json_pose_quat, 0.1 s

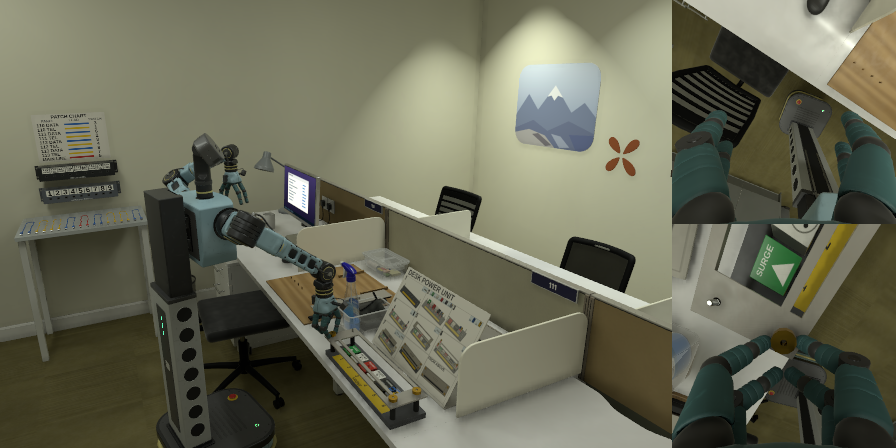R 232 -534 837, 3 -4 -100, -95 -31 -2, 23, tips 18 -20 131, 19 19 131, -19 8 127, -19 -9 127. L 309 322 1126, 0 1 -100, 34 -94 -1, 112, tips 19 66 131, 19 -66 131, -19 -66 131, -19 66 131. Base. Camera -634 -1800 1672, 56 78 -28, 81 -59 -2
{"right": {"position": [0.232, -0.534, 0.837], "rotation": [0.006, 0.809, -0.587, 0.024], "gripper": 0.023, "thumb": [0.018, -0.020, 0.131], "index": [0.019, 0.019, 0.131], "middle": [-0.019, 0.008, 0.127], "ring": [-0.019, -0.009, 0.127]}, "left": {"position": [0.309, 0.322, 1.126], "rotation": [0.003, -0.985, -0.174, -0.001], "gripper": 0.112, "thumb": [0.019, 0.066, 0.131], "index": [0.019, -0.066, 0.131], "middle": [-0.019, -0.066, 0.131], "ring": [-0.019, 0.066, 0.131]}, "base": [0.000, 0.000, 0.000]}

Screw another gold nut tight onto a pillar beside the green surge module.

{"right": {"position": [0.228, -0.537, 0.837], "rotation": [0.002, 0.875, -0.483, 0.022], "gripper": 0.033, "thumb": [0.018, -0.025, 0.131], "index": [0.019, 0.026, 0.131], "middle": [-0.019, 0.019, 0.130], "ring": [-0.019, -0.020, 0.130]}}
